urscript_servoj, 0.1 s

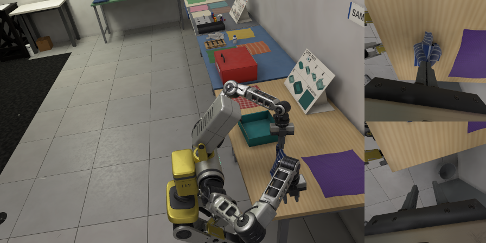R joints 148 61 -121 113 -62 96 -41, 366 -277 963, 9 0 -100, 100 -3 9, 36. L joints 137 19 -124 86 -34 75 125, 438 47 961, -5 -22 -97, 98 -22 0, 1. Torso joints 227. Base. Camera 12 -1025 2006, -4 80 -59, 99 -7 -15
servoj([2.5775, 1.0598, -2.1089, 1.9713, -1.0836, 1.6823, -0.7163]) # right
rq_move(171) # right
servoj([2.3994, 0.3352, -2.1578, 1.4976, -0.5927, 1.3126, 2.1864]) # left
rq_move(252) # left
set_torso([0.227])
set_base([0.000, 0.000, 0.0000])

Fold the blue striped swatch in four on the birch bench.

servoj([2.3777, 0.3860, -2.2134, 1.5593, -0.6613, 1.2758, 2.1611]) # left
rq_move(255) # left
set_base([0.000, 0.000, 0.0001])
